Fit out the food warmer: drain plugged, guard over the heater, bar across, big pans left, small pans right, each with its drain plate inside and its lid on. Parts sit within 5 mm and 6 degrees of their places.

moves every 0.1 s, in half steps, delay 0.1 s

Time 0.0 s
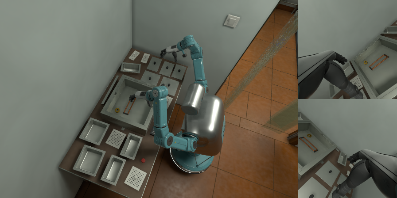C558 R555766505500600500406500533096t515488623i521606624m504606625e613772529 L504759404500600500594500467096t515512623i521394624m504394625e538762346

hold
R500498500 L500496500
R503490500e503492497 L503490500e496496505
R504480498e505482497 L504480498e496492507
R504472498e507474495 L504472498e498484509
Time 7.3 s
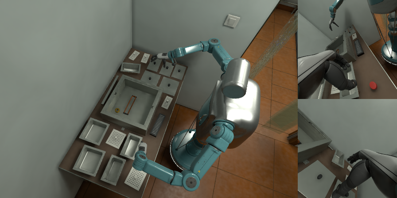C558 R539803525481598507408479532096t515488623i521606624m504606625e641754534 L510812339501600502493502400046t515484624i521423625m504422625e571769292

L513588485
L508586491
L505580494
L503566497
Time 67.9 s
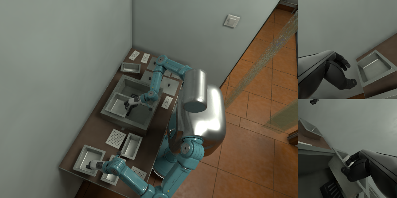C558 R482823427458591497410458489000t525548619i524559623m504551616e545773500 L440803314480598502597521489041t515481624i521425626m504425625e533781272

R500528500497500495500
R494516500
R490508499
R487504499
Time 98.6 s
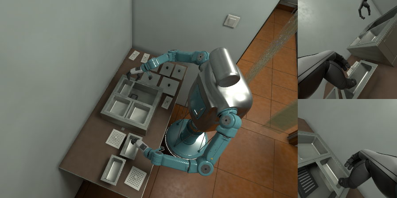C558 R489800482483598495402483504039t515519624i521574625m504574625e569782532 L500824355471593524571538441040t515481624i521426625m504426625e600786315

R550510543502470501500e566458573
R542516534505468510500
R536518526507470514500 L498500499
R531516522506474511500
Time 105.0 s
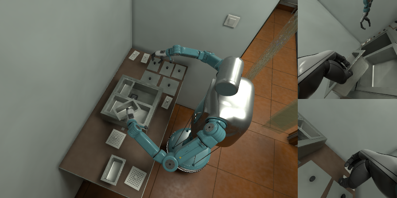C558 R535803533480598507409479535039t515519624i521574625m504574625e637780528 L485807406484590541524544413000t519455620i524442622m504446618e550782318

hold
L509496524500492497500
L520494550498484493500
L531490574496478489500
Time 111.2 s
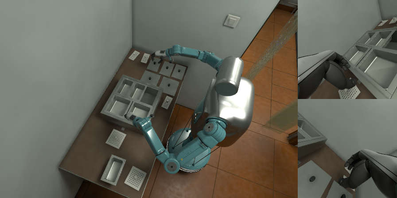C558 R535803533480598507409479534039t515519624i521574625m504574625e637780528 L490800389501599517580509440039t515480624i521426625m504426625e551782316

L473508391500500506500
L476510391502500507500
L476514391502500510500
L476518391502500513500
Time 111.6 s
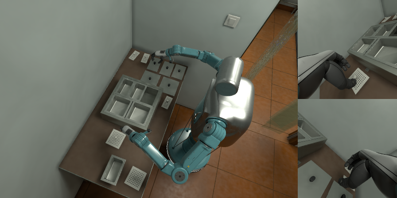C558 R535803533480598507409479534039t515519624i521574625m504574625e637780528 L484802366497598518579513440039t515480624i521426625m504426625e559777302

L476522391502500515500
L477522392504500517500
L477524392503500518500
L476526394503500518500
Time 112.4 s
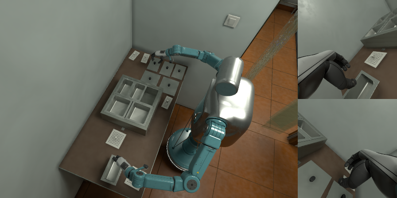C558 R535803533480598507409479534039t515519624i521574625m504574625e637780528 L474812321474593524573535441039t515480624i521426625m504426625e573776292

L490562462
L496548486
L498526499
L500510500
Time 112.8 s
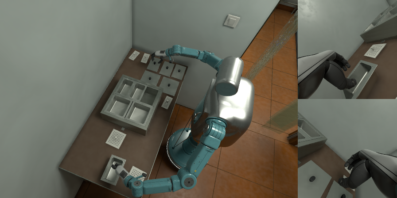C558 R535803533480598507409479534039t515519624i521574625m504574625e637780528 L472824314471593524572537441039t515480624i521426625m504426625e571782297

hold
hold
hold
L500518500
L501536498499500502500
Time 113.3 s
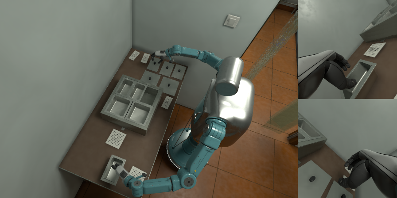C558 R535803533480598507409479534039t515519624i521574625m504574625e637780528 L472824314471593523572537441039t515480624i521426625m504426625e571783297

L501548498
L501552498
L500552500
L502546501
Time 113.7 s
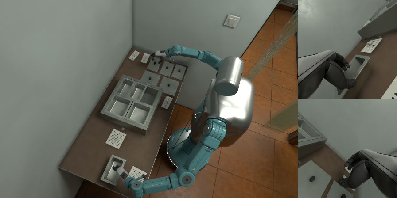C558 R535803533480598507409479534039t515519624i521574625m504574625e637780528 L472835313471593523571537441039t515480624i521426625m504426625e570786301

L500538500
L500526500
L500514500
hold
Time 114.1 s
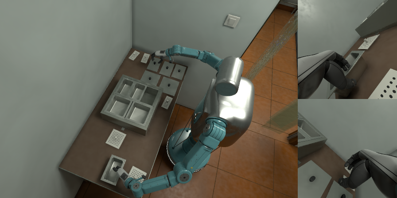C558 R535803533480598507409479534039t515519624i521574625m504574625e637780528 L473842314471593523571537441039t515480624i521426625m504426625e567788305

hold
hold
Lt500486500i500510501m500513500
Lt501474497i500521494m501520492
Lt503467491i500521494m501520492
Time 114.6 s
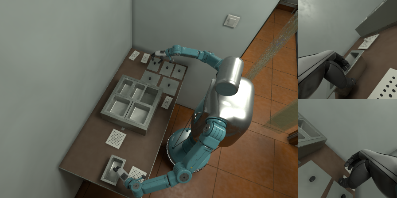C558 R535803533480598507409479534039t515519624i521574625m504574625e637780528 L472842313471593523571537441026t515474624i521431626m504433625e567789305

Lt505468487i499520491m501519489
L500500500t506468482i498519490m501517488
Lt506466478m500516488
Lt505466477
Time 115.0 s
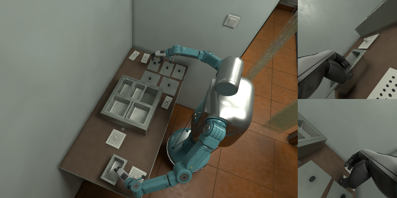C558 R535803533480598507409479534039t515519624i521574625m504574625e637780528 L472842313471593523572537441000t519458622i526444622m505447618e567789305

Lt502466477i493518490
Lt500466477
L500500500t499466477
hold
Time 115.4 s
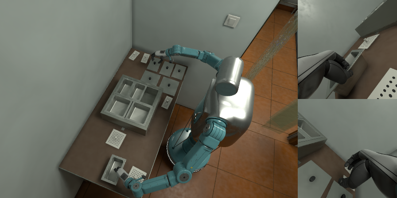C558 R535803533480598507409479534039t515519624i521574625m504574625e637780528 L472842313471593523571537441000t520455620i520443622m505448617e567789305

hold
L501490498503502503500
L501480498505504507500
L501470498505508510500
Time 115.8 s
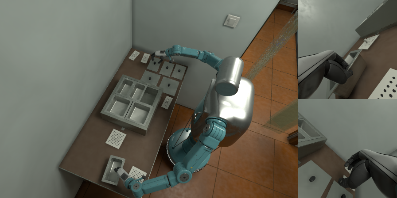C558 R535803533480598507409479534039t515519624i521574625m504574625e637780528 L473841313470592524570539440000t520455620i519442622m505448617e567789305

L500464500505510512500
L502452501
L503438505e520484467
L504420520
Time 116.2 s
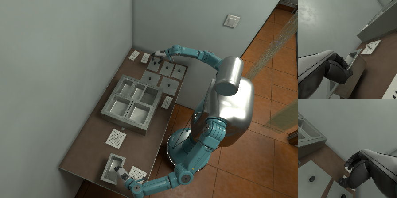C558 R535803533480598507409479534039t515519624i521574625m504574625e637780528 L473832314465590528565544438000t520455620i519442622m505448617e569788303

L507408538498502499500
L510412562498502496500
L514424581498500493500
L517442597498500490500
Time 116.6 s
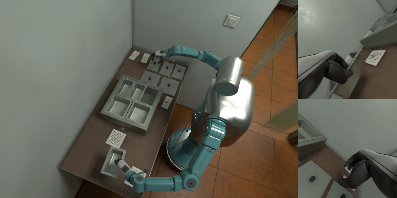C558 R535803533480598507409479534039t515519624i521574625m504574625e637780528 L474815323468591527566542437000t520455620i519442622m505448617e574782295

L517456602498502490500
L519464606498502490500
L519468609496500489500
L520470608496500489500
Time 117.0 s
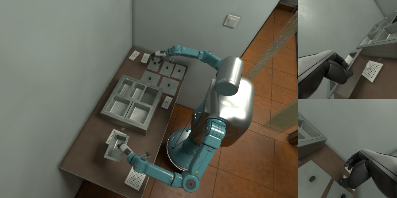C558 R535803533480598507409479534039t515519624i521574625m504574625e637780528 L478806345475594524568535435000t520455620i519442622m505448617e572776292

L523472608498500490500
L527476606498502493500
L530476606498502493500
L536478605
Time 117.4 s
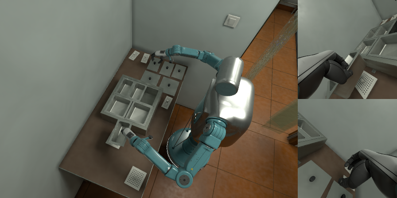C558 R535803533480598507409479534039t515519624i521574625m504574625e637780528 L483801368482596521570528434000t520455620i519442622m505448617e565776297

L538482605500500497500
L544486602
L548488600
L552492599503502503500
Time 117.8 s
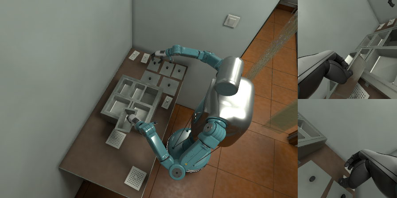C558 R535803533480598507409479534039t515519624i521574625m504574625e637780528 L492797390484597520571526434000t520455620i519442622m505448617e558782308

L556496597503502505500
L560500595503502505500
L562502594505500507500
L563504592505500510500
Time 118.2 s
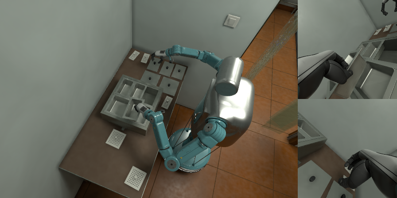C558 R535803533480598507409479534039t515519624i521574625m504574625e637780528 L504797410481596522569529434000t520455620i519442622m505448617e554789321

L567506590504502511500
L567506590505502512500
L566508592506500511500
L566508592506500511500
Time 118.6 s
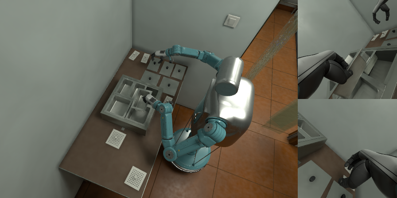C558 R535803533480598507409479534039t515519624i521574625m504574625e637780528 L517798430474593526566537435000t520455620i519442622m505448617e556797337

L566510589505500512500
L561518582504502511500
L552526572503502508500e529518555
L534534546e523514528
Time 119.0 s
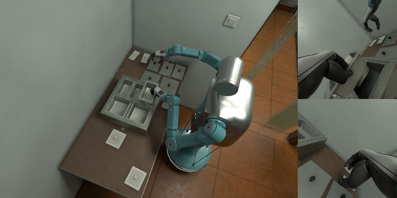C558 R535803533480598507409479534039t515519624i521574625m504574625e637780528 L530801449467590529563543436000t520455620i519442622m505448617e562804353

L517536520e517512504
L505524504502500501500e510508495
L500508500e504502495
hold
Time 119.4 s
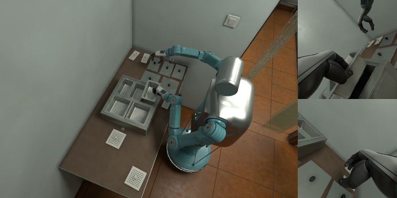C558 R535803533480598507409479534039t515519624i521574625m504574625e637780528 L533807453466589529563545436000t520455620i519442622m505448617e566806357

L500500500
hold
hold
hold
L499510502494504500500
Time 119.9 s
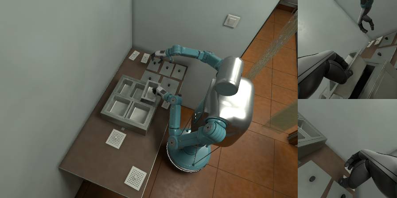C558 R535803533480598507409479534039t515519624i521574625m504574625e637780528 L533808453466589529562545436000t520455620i519442622m505448617e566806356

L497522503489506498500
L496528505487506491500
L495528503489504482500
L495526503490502478500
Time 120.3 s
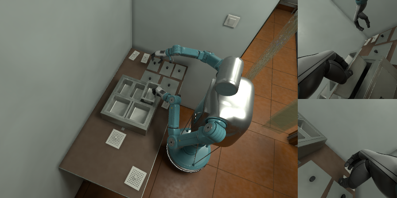C558 R535803533480598507409479534039t515519624i521574625m504574625e637780528 L533812453469592524562539431000t520455620i519442622m505448617e565805357

L495524503491500476500
L493522502492500479500
L494518500493500481500
L497514500495500485500
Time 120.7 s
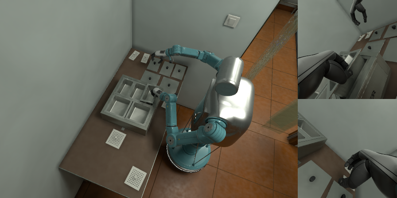C558 R535803533480598507409479534039t515519624i521574625m504574625e637780528 L532818454485597518566523429000t520455620i519442622m505448617e563804360

L499510502496500489500
hold
hold
hold
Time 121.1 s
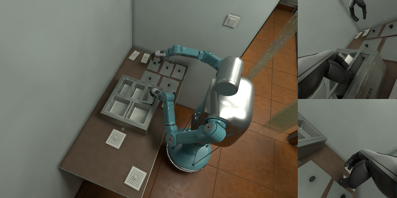C558 R535803533480598507409479534039t515519624i521574625m504574625e637780528 L532820454493599515568516428000t520455620i519442622m505448617e562803362

L503502500495500496500t500483491i500511495m500508495
L503502500491500492500t500501500i500501500m500501500
L503502500487500491500i500499500m500499500
L504502501485500490500t500501500i501499500m500499500
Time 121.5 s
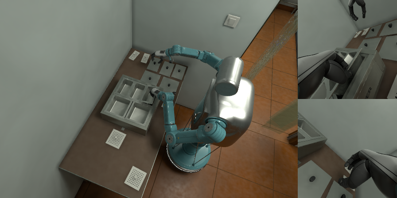C558 R535803533480598507409479534039t515519624i521574625m504574625e637780528 L532820454496599512568512428000t520455620i518441622m505447617e561802363

L504502501484500488500t499501500i500498500m500498500
L504502501482500487500t499503500i500498500m500497500
L504502501481500486500t497517503i500488502m500486505
L504502501482500487500t496524503i501482502m500479506
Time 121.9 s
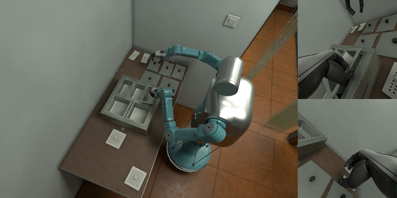C558 R535803533480598507409479534039t515519624i521574625m504574625e637780528 L533821453504600500568498427003t520459620i519438623m505444618e559799368

L502500501482500490500t495525503i502482502m500482506
L500502500487500491500t497512501i502493501m500493503
L500502500490500494500t499501500i501502500m500501501
L503502500493500496500t500496500i500506500
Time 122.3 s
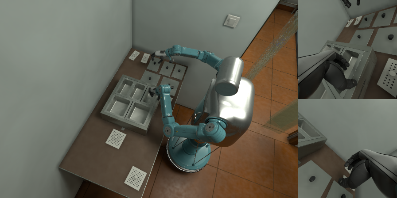C558 R535803533480598507409479534039t515519624i521574625m504574625e637780528 L534821453512599488568483428048t515484624i521419625m505424625e558795374

L507500498i500505500e492492501
L511500496498500499500e489494491
L511500494e489494488
L510500495e489494491
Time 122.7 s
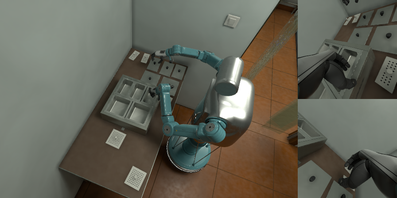C558 R535803533480598507409479534039t515519624i521574625m504574625e637780528 L535822453514598485567479429040t515481624i521425625m505426625e556794375

L504490498e487490494
L500480500e484484500
L497466503i500501500m500499500e477474502
L494458500e469464499
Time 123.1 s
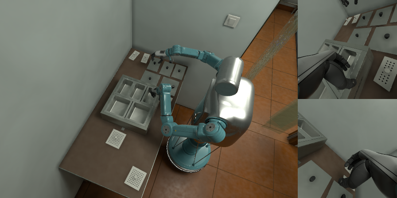C558 R535803533480598507409479534039t515519624i521574625m504574625e637780528 L537820452514598485567479429040t515481624i521425625m505426625e553792374

L489454488502500501500e459458486
L480454472502496501500e455456466
L466468444503494503500e453460435
L454484422507492504500e466478412
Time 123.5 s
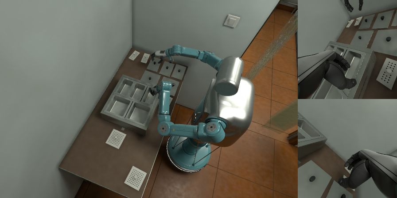C558 R535803533480598507409479534039t515519624i521574625m504574625e637780528 L534811450513598486568480429040t515480624i521426625m505425625e546784370

L449492410507490504500e482496402
L447492409506488505500e493500404
L448494407506490505500
L450494406508490507500
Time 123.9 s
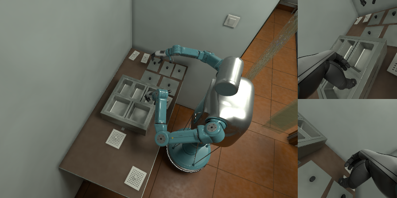C558 R535803533480598507409479534039t515519624i521574625m504574625e637780528 L524808432511599492574487434040t515480624i521426625m505425625e541781351

L452494405506490508500
L454494404506490508500e524500409
L457494404506490511500
L461494402508488512500
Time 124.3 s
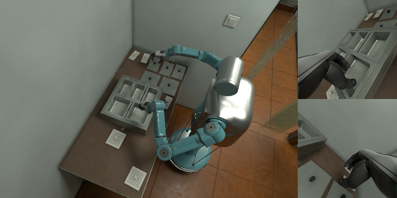C558 R535803533480598507409479534039t515519624i521574625m504574625e637780528 L513806412505600498579494439040t515480624i521426625m505425625e544781330

L462494401507488514500
L465494400507490514500
L468494400508490515500
L470494400508490515500
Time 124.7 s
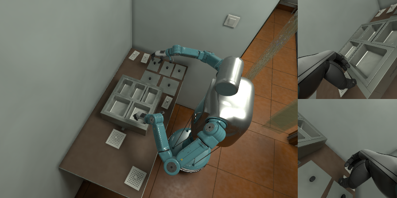C558 R535803533480598507409479534039t515519624i521574625m504574625e637780528 L505805391496600503583505445040t515480624i521426625m505425625e552777310

L472496404508490512500
L474496414508492512500
L478496433505494510500
L486498456503494505500
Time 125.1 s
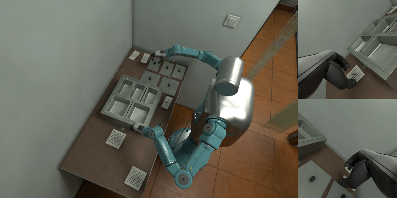C558 R535803533480598507409479534039t515519624i521574625m504574625e637780528 L499804371485599509586517451040t515480624i521426625m505425625e564766292

L493500478502496504500
L497500492
L498500499500500500500
L500500500
